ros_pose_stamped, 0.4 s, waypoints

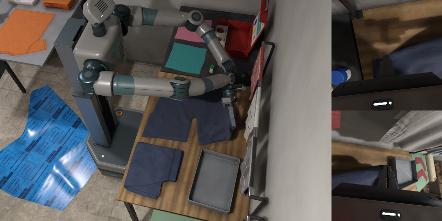R 810 -121 943, 34 -64 -69, -28 -77 58, 3. L 773 175 817, 21 -1 -98, 0 -100 1, 0. Base. Camera 662 -1049 2436, -14 53 -84, 97 22 -2
right_pose: {position: {x: 0.8097, y: -0.1211, z: 0.9433}, orientation: {x: 0.916, y: -0.075, z: 0.213, w: 0.332}}
right_gripper: {position: 0.0031}
left_pose: {position: {x: 0.7729, y: 0.1748, z: 0.8171}, orientation: {x: 0.995, y: 0.000, z: 0.104, w: 0.004}}
left_gripper: {position: 0.0000}
base: {forward: 0.0000, left: 0.0000, turn_left: 0.000}

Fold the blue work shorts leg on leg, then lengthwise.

right_pose: {position: {x: 0.8326, y: -0.1271, z: 0.9267}, orientation: {x: 0.916, y: -0.076, z: 0.221, w: 0.326}}
right_gripper: {position: 0.0003}
left_pose: {position: {x: 0.7729, y: 0.1748, z: 0.8169}, orientation: {x: 0.995, y: 0.000, z: 0.104, w: 0.003}}
base: {forward: 0.0002, left: 0.0000, turn_left: 0.000}
